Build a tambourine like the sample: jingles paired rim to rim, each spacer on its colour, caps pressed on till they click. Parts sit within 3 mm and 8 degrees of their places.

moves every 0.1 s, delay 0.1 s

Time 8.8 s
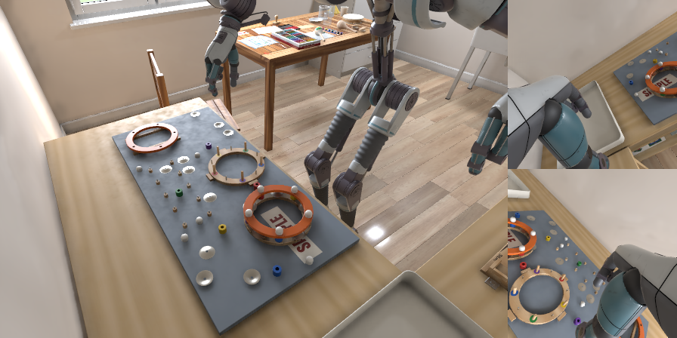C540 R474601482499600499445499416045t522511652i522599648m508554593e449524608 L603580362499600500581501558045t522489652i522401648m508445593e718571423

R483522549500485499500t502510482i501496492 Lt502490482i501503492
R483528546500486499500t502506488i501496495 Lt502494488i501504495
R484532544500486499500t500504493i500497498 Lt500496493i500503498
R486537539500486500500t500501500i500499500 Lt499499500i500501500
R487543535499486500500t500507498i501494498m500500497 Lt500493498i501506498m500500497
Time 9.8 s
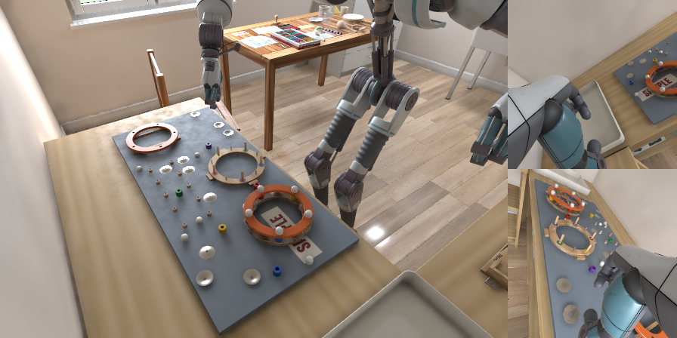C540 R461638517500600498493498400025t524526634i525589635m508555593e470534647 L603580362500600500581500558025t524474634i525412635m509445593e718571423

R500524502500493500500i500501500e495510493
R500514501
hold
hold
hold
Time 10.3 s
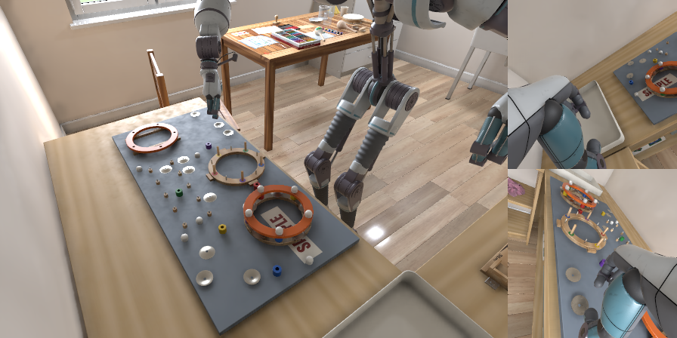C540 R460646518500600497500497400025t524527633i525590635m508554593e467537644 L603580362500600500581500558025t524473634i525410635m508445593e718571423

R501507498
R502515497
R502524497
R501527498
R500523499
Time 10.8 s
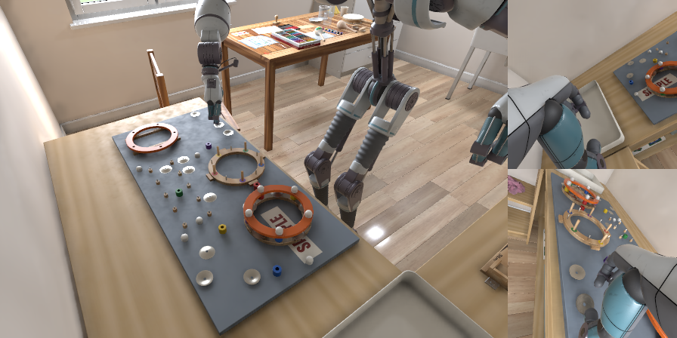C540 R461653517500600498500498400025t524527633i525590635m508554593e466539641 L603580362500600500581500558025t524473634i525410635m508445593e718571423

R500516499
R500510500
R501507500t500502500i500498500
R500504501500499500500t500505500i500495500
hold
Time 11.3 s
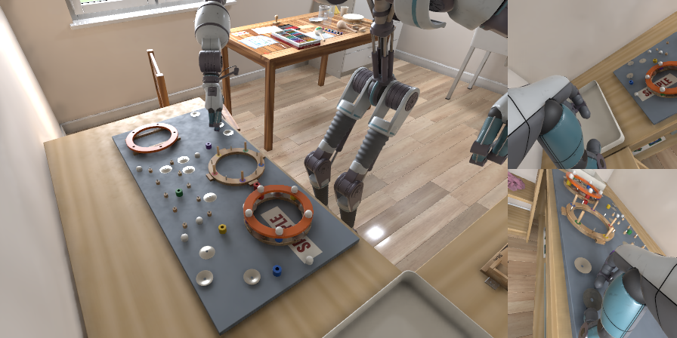C540 R461660516500600497500497400025t524527633i525589635m508554593e464543638 L603580362499600500581501558025t524473634i525410635m508445593e718571423

R500504501
Ri501495500
Rt500502500i501495500
hold
Rt500498500i500499500
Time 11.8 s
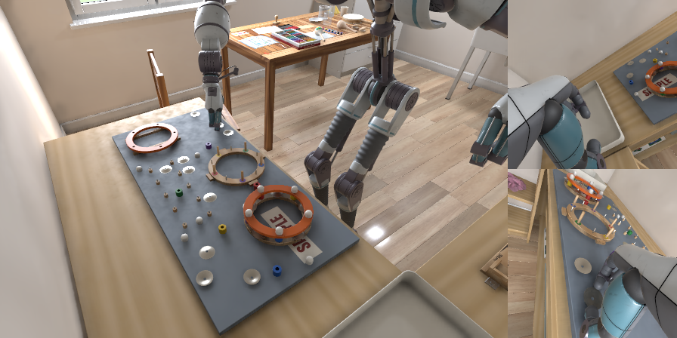C540 R461660516500600497501497400018t524531633i525585635m508554593e463543637 L603580362500600500581500558025t524473634i525410635m508445593e718571423

Rt500500499i500498499m500500499
Rt500501499i500497499m500500496 L498500500
R500502502t500502499 L488500499500502500500
R500501502t501502500m500500496 L477500497500504500500
R500501501500501500500i501496500m500500496 L471500496500506500500
R500500500 L469501495500506500500
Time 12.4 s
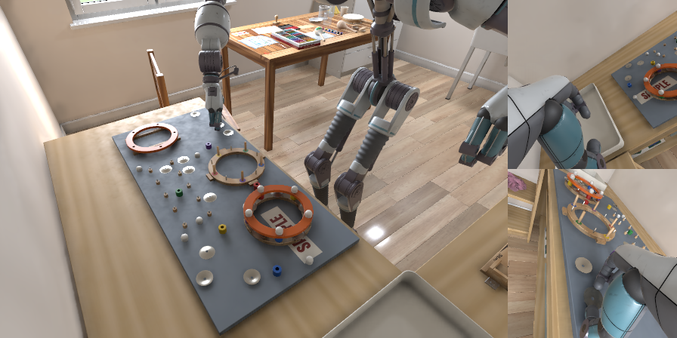C540 R461660516500600497501497400018t524532632i525585635m508554588e464543638 L597580361500600500584500555025t524473634i525410635m508445593e716569419

R500498501t500502500m500500497 L464502495500507500500
R500495500i500497499 L456503494500509501500
R500491500500499500500t500503499i500497499 L449504493500510501500e476465462
R501486497t500504499 L445506492500511501500e471460460
R504481487500498500500 L443507492499511501500e466456460
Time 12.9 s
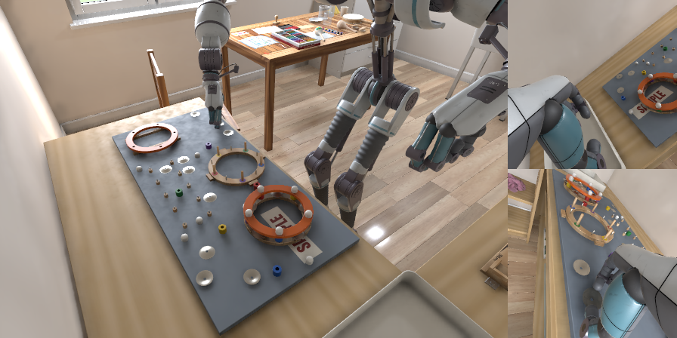C540 R461657516500600497501497400016t524532633i526583635m508554584e464542639 L575581358500600500591500542025t524473634i525410635m508445593e707556402

R507478475500497500500 L444509492499511501500e464456463
R511479462500495500500 L444511492500511502500
R514485454501495500500e477499463 L444514491500511502500
R516491450501495500500e475502455 L444517491500511502500
R516495450500495500500e477504452 L445519492500511501500
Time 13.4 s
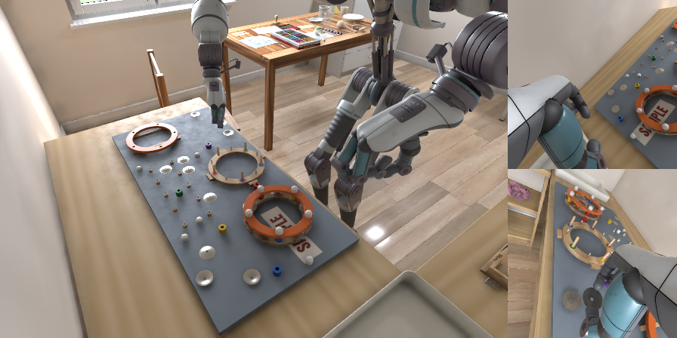C540 R466648500500600498508498400016t524533633i526583635m508554584e458540629 L546587354500600500597500523025t524473634i525410635m508445593e686532382

R516498450499495500500 L447521492500511501500
R516499451499495500500 L448524493499511502500e443473480
R515501455499496500500 L450529493499511502500e442487482
R513502460499497500500 L453533493500511502500
R509506474500498500500 L456537493500511502500
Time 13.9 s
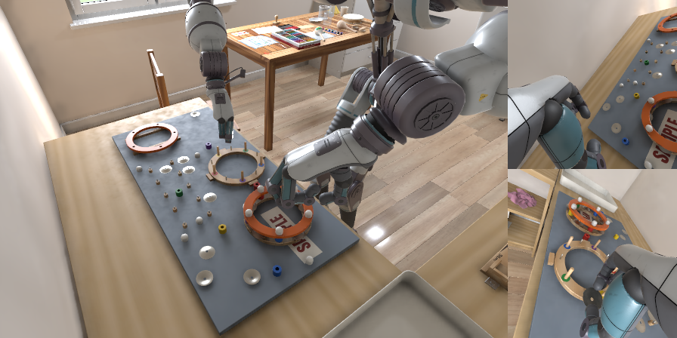C540 R475647475500600498516498401016t524533633i526583635m508554584e448543605 L519599350500600500600500503025t524473634i525410635m508445593e656514370

R505509488500498500500 L460541494500511502500
R501506497 L465545496499511501500
L470549497499511501500e454519495
R500500500499500500500 L476552497500511502500e455519497
R500500500 L481554496500511502500
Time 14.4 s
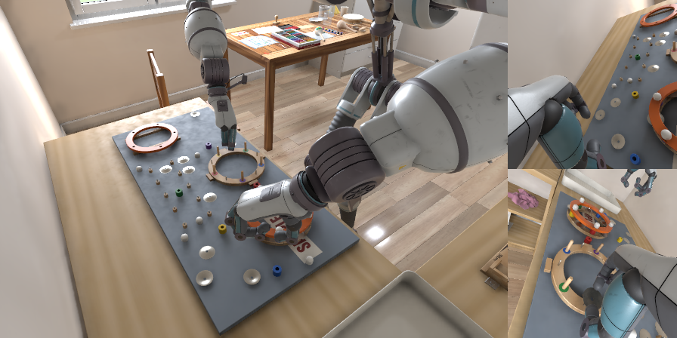C540 R476650470500600498518498402016t524533633i526583635m508554584e447546597 L501621347499600501599501483025t524473634i525410635m508445593e628520365

L488550497499510501500
L494544499499508501500e478529500
L497534499500506501500e484518502
L498528500500505501500e483511502
L499516500e489504501
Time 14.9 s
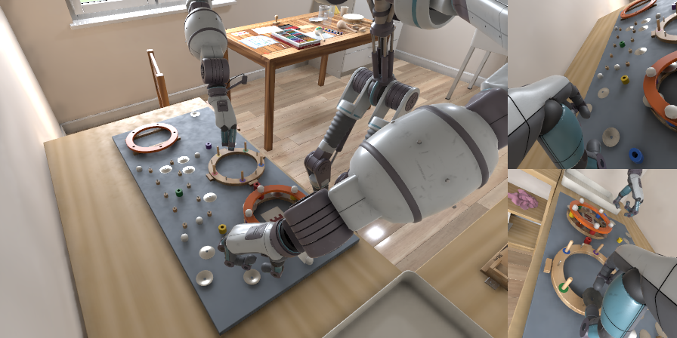C540 R476650470500600497518497402016t524533633i526583635m508554584e447546597 L496643346498600502595503468025t524473634i525410635m508445593e613533365

L500507500
hold
hold
hold
hold
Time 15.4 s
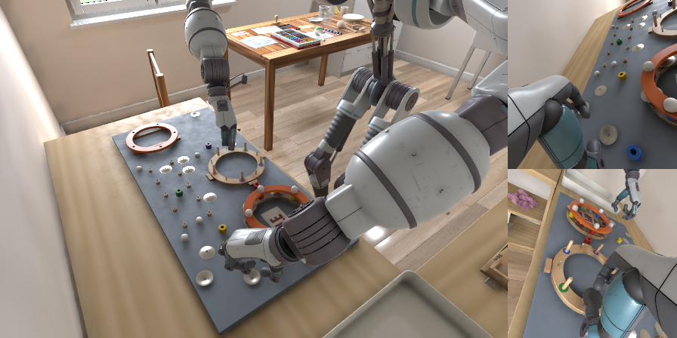C540 R476650470500600497518497402016t524533633i526583635m508554584e447546597 L496646346497600501594503467025t524473633i525410635m508445593e611534365

R500502502 L500507503
R501503504 L500515506e492501501
R501505503 L501524507e485500502
R500506501 L500526504e481500503
R500507500 L500525503e482502503
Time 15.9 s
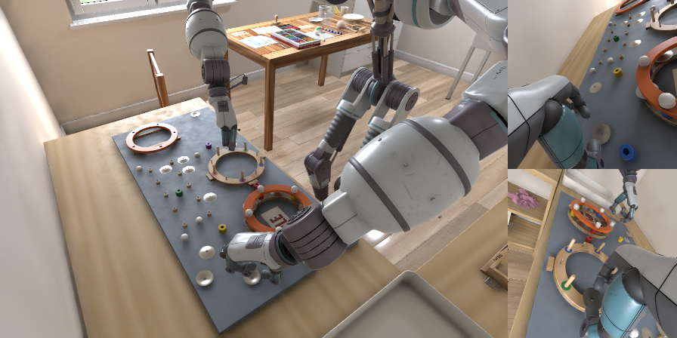C540 R477651471500600497518497402016t524533633i526583635m508554584e447547598 L496653348497600501594503467025t524473634i525410635m508445593e608534366

R500506500 L500518501e486501502
R501506500 L500510500e491501501
R501506500 L500506500t500498500i500502500e494500501
R500507500 Lt500495500i500505500
R499507500
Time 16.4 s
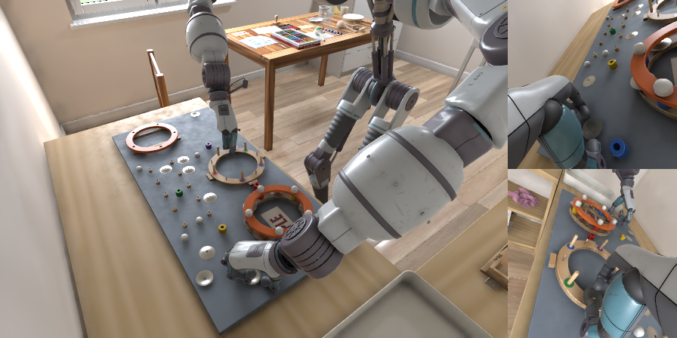C540 R477654471501600497518497402016t524533633i526583635m508554584e447549597 L496660349497600501594503467025t524473633i525411635m508445593e601535367

R499505500 L500503500i500505500
Li500505500
hold
Lt500501500i500500501
Lt500500499i500501499
Lt500498499i500503499m500500497
Lm500501496
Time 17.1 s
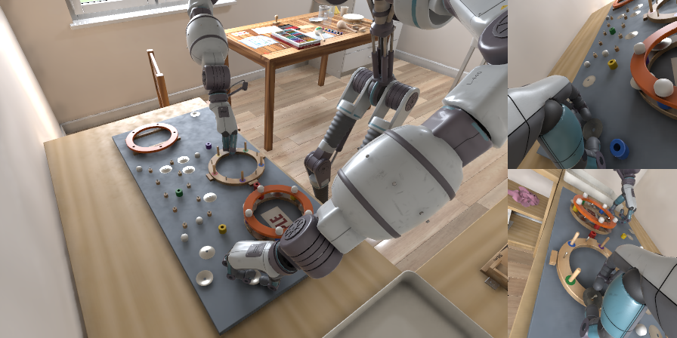C540 R477656471500600497518497402016t524533633i526583635m508554584e447550597 L496660349497600501594503467019t524470633i526416635m508445593e601535367

Lt500497500
L501501500i500504500m500500496
L501498500m500500496
L500495500
L500490501t501497499i501504499m500500498e507497499
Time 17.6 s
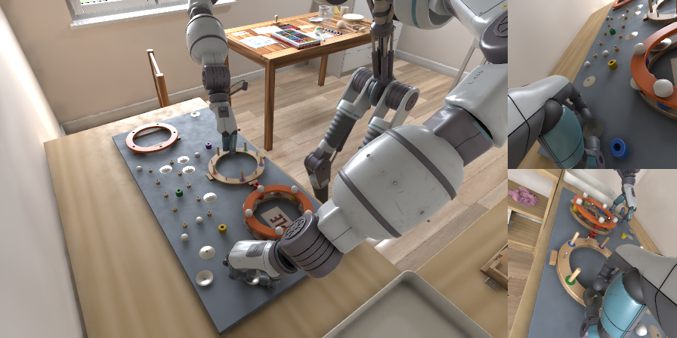C540 R477656471500600497518497402016t524533633i526583635m508554584e447550597 L496659349497600501594503467016t524468633i526418635m508446586e601534367

L500483501t501496499e512496498
L501469501t500496499e516486497
L504459502i501504499
L508450506i500504499
L515449512
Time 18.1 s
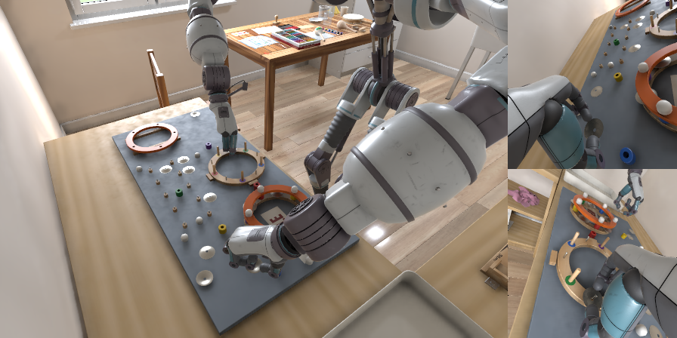C540 R477656471501600497518497402016t524533633i526583635m508554584e447550597 L497645349497600501594503467016t524468633i526418636m508446585e607528366

L524454518e536467500
L531460523e544469502
L538470528
L541478531
L540487531
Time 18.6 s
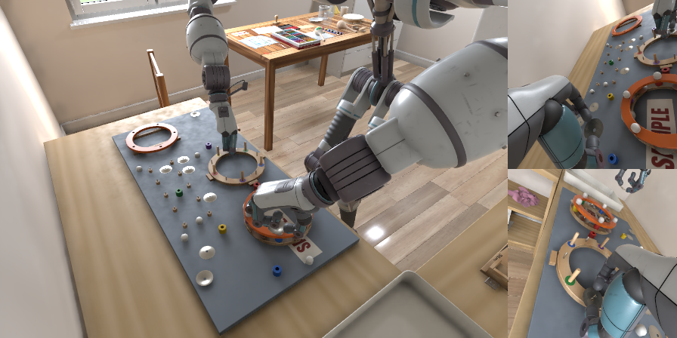C540 R477656471501600497518497402016t524533633i526583635m508554584e447550597 L511625361497600500594503467016t524468633i526418636m508446585e627511366

R500500500 L536492528
L529497522e523491505
L520499515e515492504
L510500507
hold
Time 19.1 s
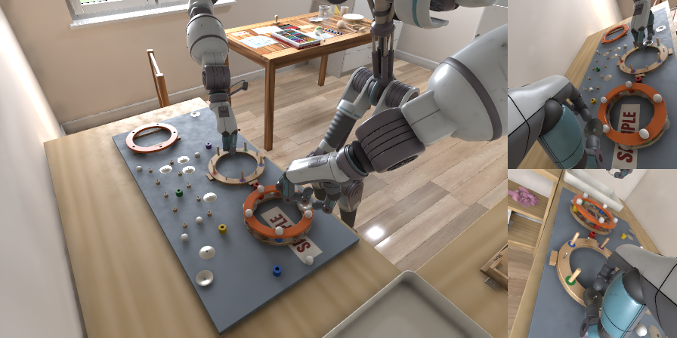C540 R477656471500600497518497402016t524533633i526583635m508554584e447550597 L526621372497600501594503467016t524468633i526418636m508446585e643504369

hold
hold
hold
L501500500
L502500499
L503499498
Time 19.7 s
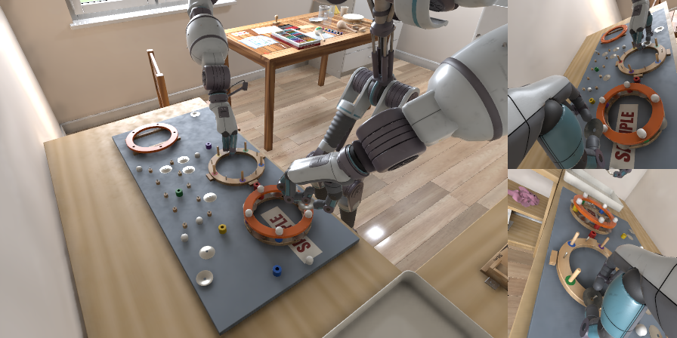C540 R477656471500600497518497402016t524533633i526583635m508554584e447550597 L526621372497600501594503467016t524468633i526418636m508446585e643504369

L505498496
L507497495
L509497495500499500500
L510496494
L512496494500499500500
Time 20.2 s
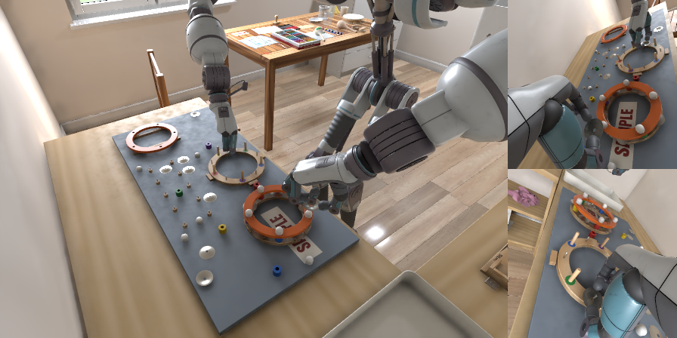C540 R477656471501600497518497402016t524533633i526583635m508554584e447550597 L529620370497600501594503467016t524468633i526418636m508446585e647505370

L513496493500499500500
L514497493
L514496493500498499500
L516496493
L516497493500499500500
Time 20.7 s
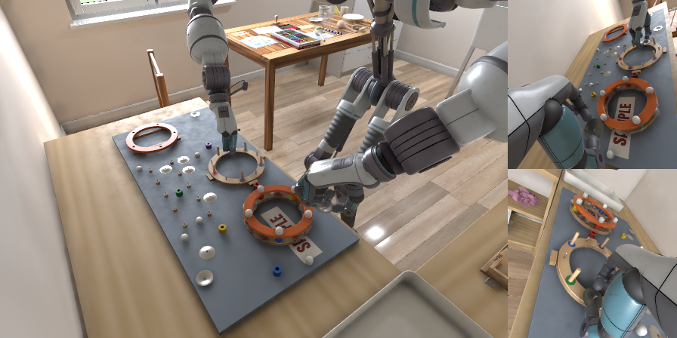C540 R477656471501600497518497402016t524533633i526583635m508554584e447550597 L536618367497600501595503469016t524468633i526418636m508446585e656506372

L516498494500499500500
L517498495500498500500
L516498495
L516499496
L515499497500499499500
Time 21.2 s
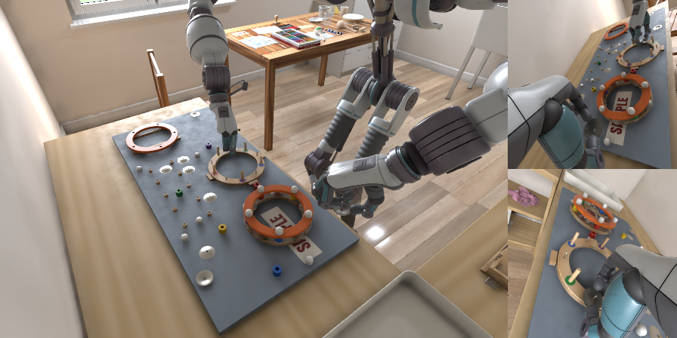C540 R477656471501600497518497402016t524533633i526583635m508554584e447550597 L545617364497600501596503472016t524468633i526418636m508446585e667510375

L514500498
L513501499500499500500
L513502501500499500500
L511502502e516518506
L509502502t500498499i501505497
